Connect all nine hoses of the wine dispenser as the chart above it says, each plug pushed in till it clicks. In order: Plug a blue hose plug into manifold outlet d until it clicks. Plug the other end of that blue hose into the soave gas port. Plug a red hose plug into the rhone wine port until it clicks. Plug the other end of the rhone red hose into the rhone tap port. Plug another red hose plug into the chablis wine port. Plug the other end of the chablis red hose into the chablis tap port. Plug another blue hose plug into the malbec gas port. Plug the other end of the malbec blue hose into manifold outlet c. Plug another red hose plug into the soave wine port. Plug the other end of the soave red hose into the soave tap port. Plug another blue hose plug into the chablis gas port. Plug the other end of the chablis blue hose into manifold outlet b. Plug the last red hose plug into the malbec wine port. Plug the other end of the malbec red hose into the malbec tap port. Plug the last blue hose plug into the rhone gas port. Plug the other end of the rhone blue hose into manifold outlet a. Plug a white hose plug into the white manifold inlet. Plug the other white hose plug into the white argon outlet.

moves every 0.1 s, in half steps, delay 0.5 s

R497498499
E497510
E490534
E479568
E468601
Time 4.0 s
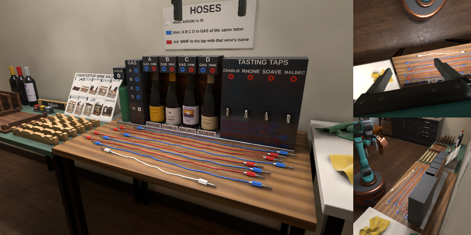C519 R513490363500600500409500542110

E461625
E459634
E462625
E469599
E480562
hold
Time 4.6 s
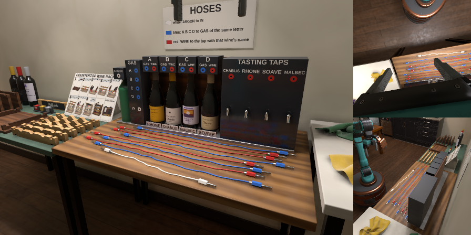C519 R513490363500600500409500542110

hold
hold
hold
hold
hold
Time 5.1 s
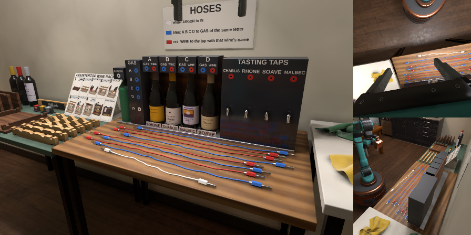C519 R513490363500600500409500542110

R485510520504494498487
R470526545508488494473
R453546574512482492500
R440556593516478491487
R437564605518476491500
R434568611520474491487
R432570613522472491500
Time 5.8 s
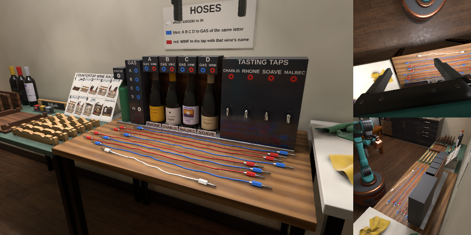C519 R512490364500600500409500542102

R431570614522472491487
R432570614523472492500
R432570614523474493487
R432570613523474494500
R432570612524474495500
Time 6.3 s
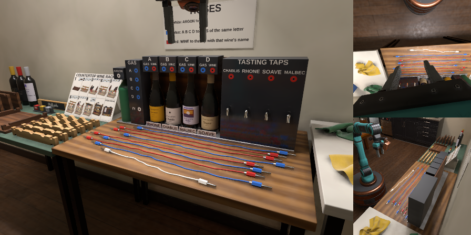C519 R501503384505599511404502526057

R433570613524474496500
R433570614524472496500
R433570614524472497500
R433570615524472498500
R435570615524474499500
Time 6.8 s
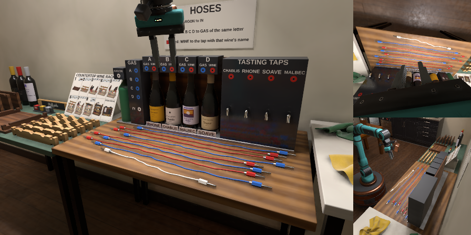C519 R489516405507597525401505510031

R436570617524474500500
R438568618524476501500
R440568618524476500500
R441566619524476500500
R444566621522474501500
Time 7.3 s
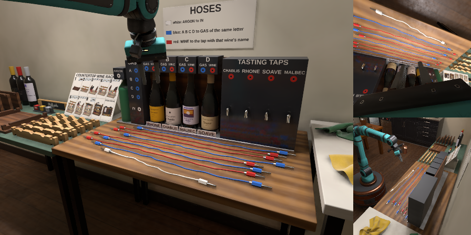C519 R476531428503591541401507492031

R446566620522476503500
R447566622522476504500
R449566622522476503500
R450564625522476503500
R453564623522478504500
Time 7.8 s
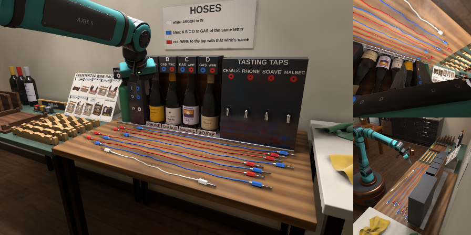C519 R464545452495584554403510476031

R453564623521478507500
R458568622519478506500
R465574619517478506500
R475584613515478506500
R487592607513478505500
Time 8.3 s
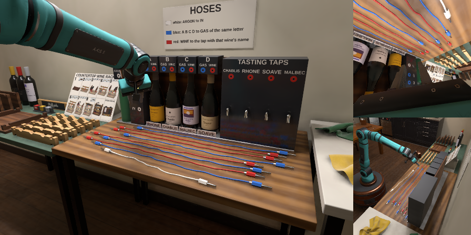C519 R453558476484576564408513462031

R500598595510480503500
R509596584506482501500
R513582564504486501500
R512562545502490501500
R509540529502494501500
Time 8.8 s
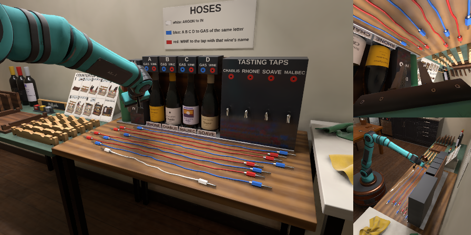C519 R445573501471567569415515450031

R507522518500496500500
R504512508
hold
hold
hold
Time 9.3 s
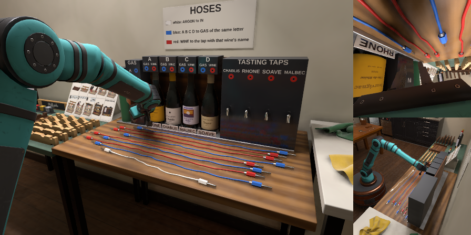C519 R446592517462564567421516441031

hold
hold
R500494497
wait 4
R501510506
R501524511502500501500
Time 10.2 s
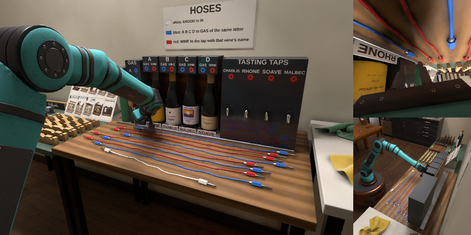C519 R447595519461564566422516439031

R501534511
R501536508
R500530503
R500524500
hold
R500506497
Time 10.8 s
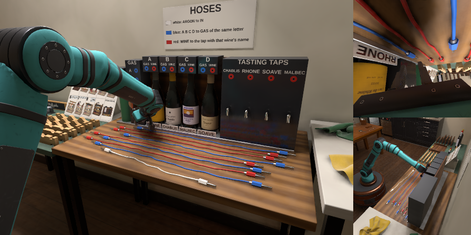C519 R447598521461563567422516439031

hold
hold
R501498498500500500469
hold
hold
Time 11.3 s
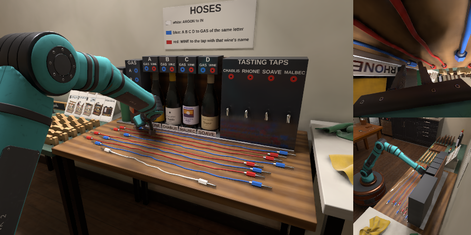C519 R447603521461563567422516439031

hold
hold
hold
R497472498500502500500
R491442495500504500500
R473408489499512502500
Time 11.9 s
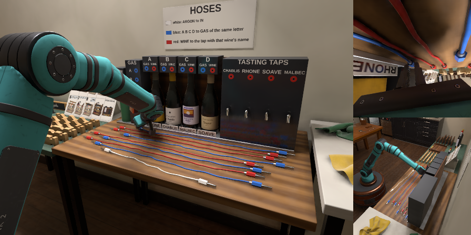C519 R447603521461563567422516439014

R454390485498520503500
R436384482496530505500
R425382482497536505500
R421382483497540508500
R419382484498540508500
R422380491498542508500
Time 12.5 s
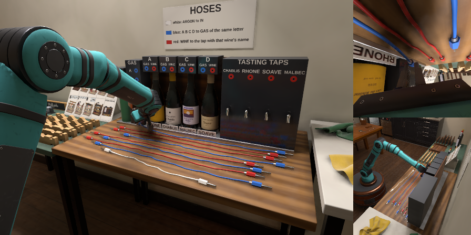C519 R444592520464563568419515443013

R424378496499542508500
R426374505499542508500
R428374510500542508500
R430372517500542508500
R436378515501544508500
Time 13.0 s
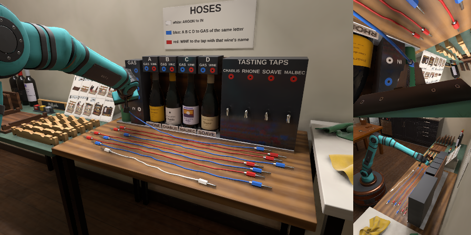C519 R430571518478564574407510464013

R449394506501546508500
R468422494502546508500
R508478470502542506500
R542534449502536504500
R570576434500532502500
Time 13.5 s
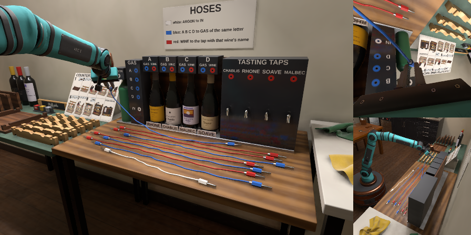C519 R414544520498564577400504495013

R581594432500530500500
R588598445500530500500
R592596464499528498500
R590582500499526498500
R587566528501522497500
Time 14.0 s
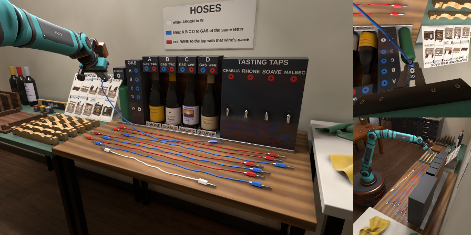C519 R414539516516564576402500521013

R570544545502518499500
R552528545
R533514533502508499500
R521504521
R510500511
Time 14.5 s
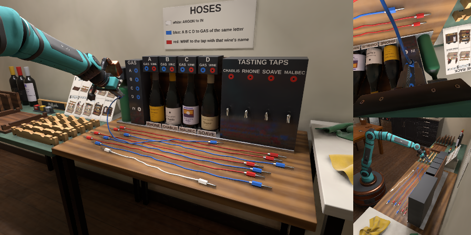C519 R433560510531564571409500540013

hold
hold
hold
R503496501500504500500
R503494505500508500500
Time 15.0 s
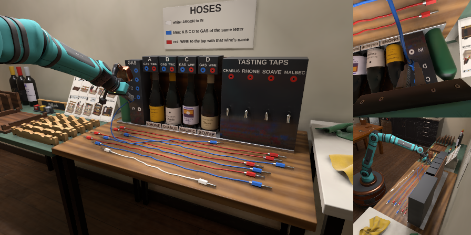C519 R440564516535563569411500546013

R504494507500510500500
R504494507498512501500
R505494509498510501500
R507494512498510501500
R510494517
R514494522
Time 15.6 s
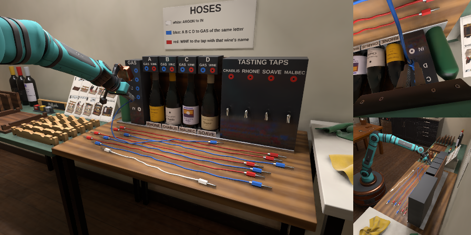C519 R440564517537563568412500548013

R516496525
R514496526
R512496519
R509496511503502501510
R507498507503502501508
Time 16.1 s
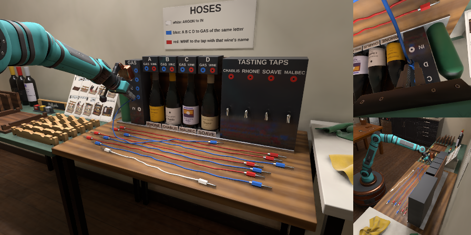C519 R441563520541564565415500553013

R503500501503500501500
R500498496500494500500
R500504496500486500500
R501506497500484500500
R502506499500484500500
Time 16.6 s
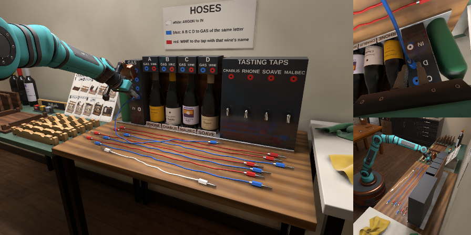C519 R444564525541564565416500554021

hold
R501500497
hold
hold
R501496497500500500479
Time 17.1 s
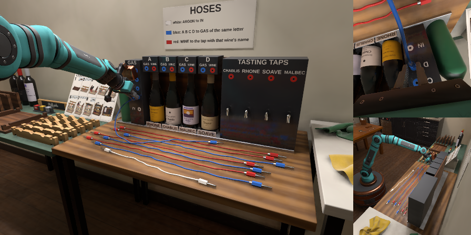C519 R444565525536564568412500548021

hold
hold
hold
R502496499
R505496504
R507496510
